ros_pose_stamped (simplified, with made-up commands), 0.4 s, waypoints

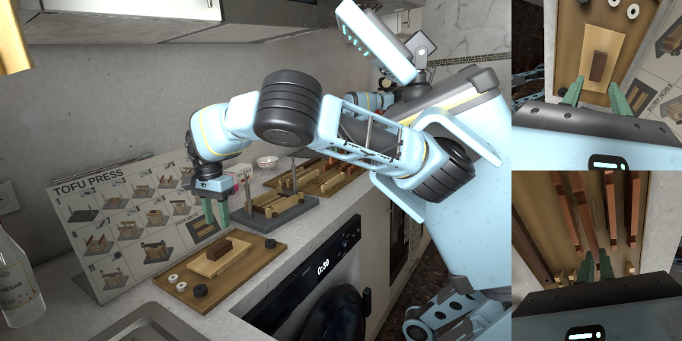R 448 -405 86, 0 0 -100, -99 14 0, 11. L 541 346 118, -1 1 -100, 99 -15 -1, 46. Base. Camera 70 908 459, 49 -82 -29, -87 -48 -11
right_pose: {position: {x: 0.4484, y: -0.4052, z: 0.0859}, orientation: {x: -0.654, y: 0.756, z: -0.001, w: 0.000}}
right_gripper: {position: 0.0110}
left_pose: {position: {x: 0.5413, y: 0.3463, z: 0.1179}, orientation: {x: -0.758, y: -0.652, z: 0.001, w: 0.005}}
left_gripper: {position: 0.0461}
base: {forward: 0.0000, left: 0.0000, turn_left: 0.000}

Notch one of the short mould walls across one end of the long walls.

right_pose: {position: {x: 0.4609, y: -0.2745, z: 0.1493}, orientation: {x: -0.782, y: 0.623, z: 0.002, w: 0.000}}
right_gripper: {position: 0.0000}
left_pose: {position: {x: 0.5414, y: 0.3468, z: 0.1179}, orientation: {x: -0.758, y: -0.652, z: 0.001, w: 0.005}}
base: {forward: -0.0001, left: 0.0000, turn_left: 0.000}
